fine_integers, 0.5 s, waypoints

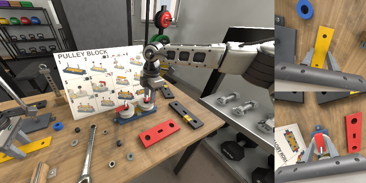R 497 -60 78, 0 0 -100, -91 -42 0, 40. L 298 399 12, 0 0 -100, -91 -42 0, 40. Base. Head 0 36. Camera 128 -1 379, 81 0 -58, -1 -100 0
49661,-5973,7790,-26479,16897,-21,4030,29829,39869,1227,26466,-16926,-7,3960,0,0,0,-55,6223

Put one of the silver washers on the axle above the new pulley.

47356,-5120,15112,-27873,14427,-27,3730,29813,39868,1271,26586,-16756,-32,0,-21,-3,1,-39,6212
